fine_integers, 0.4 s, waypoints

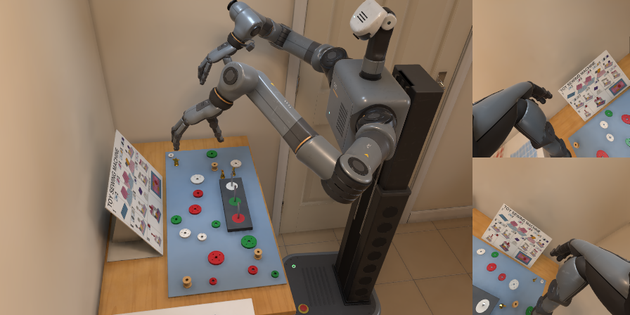R 515 -184 479, 0 0 -100, 100 0 0, 96, tips 17 -13 122, 29 106 123, 6 107 125, -18 107 121. L 587 212 509, 0 0 -100, -100 0 0, 96, tips 17 13 122, 29 -106 123, 6 -107 125, -18 -107 121. Base. Camera 567 1135 1181, -7 -78 -63, -100 8 2
51471,-18431,47892,22191,22199,49,9600,1682,-1269,12194,2906,10595,12350,560,10699,12462,-1797,10678,12109,58671,21222,50903,-22207,22192,-54,9600,1684,1262,12196,2906,-10596,12350,560,-10688,12460,-1799,-10703,12098,0,0,0

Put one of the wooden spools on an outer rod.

52433,-18432,47571,22213,22222,1,9600,1682,-1267,12194,2905,10594,12350,560,10697,12462,-1797,10676,12109,59657,21224,50532,-22229,22212,-5,9600,1684,1262,12196,2906,-10596,12349,560,-10688,12460,-1799,-10704,12098,2669,0,0
